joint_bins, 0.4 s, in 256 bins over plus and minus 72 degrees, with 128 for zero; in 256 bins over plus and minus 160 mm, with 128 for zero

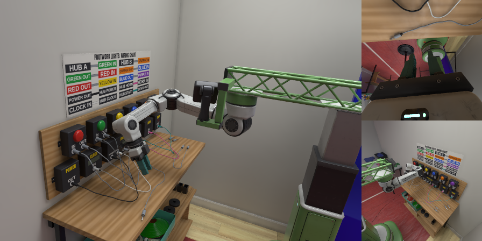R joints 15 97 -106 92 -61 86 62, 666 243 166, -42 -7 -91, 16 -99 1, 32. Torso joints 415. Base. Camera 210 1095 753, 32 -89 -33, -92 -37 9

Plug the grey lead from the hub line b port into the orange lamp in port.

133 125 119 145 122 83 205 89 128 128 128 128
